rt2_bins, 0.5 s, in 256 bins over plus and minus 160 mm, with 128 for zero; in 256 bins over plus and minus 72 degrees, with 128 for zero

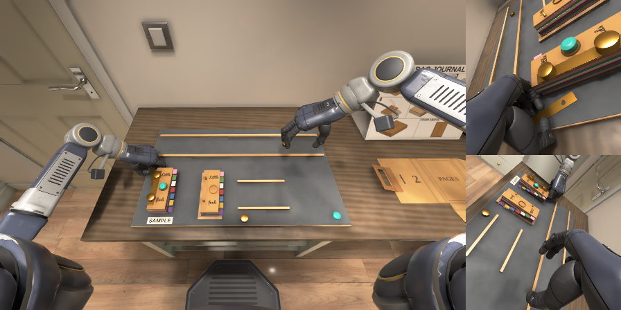R 442 -195 1068, 0 0 -100, 8 100 0, 63, tips 15 8 124, 24 85 125, 6 86 125, -10 40 66, -22 39 59. L 451 285 893, 0 0 -100, -27 96 0, 5, tips 17 -32 106, 18 -60 107, 6 -44 72, -10 -40 64, -21 -39 58. Base. Head 0 54. Camera 106 0 1478, 59 0 -81, 0 -100 0

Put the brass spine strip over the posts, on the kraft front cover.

0 128 128 128 128 128 128 88 128 128 128 128 128 128 128 128 128 128 128 128 128 128 128 128 128 141 128 127 127 255 128 127 128 128 128 128 128 128 125 128 128 125 128 128 126 128 128 128 128 128
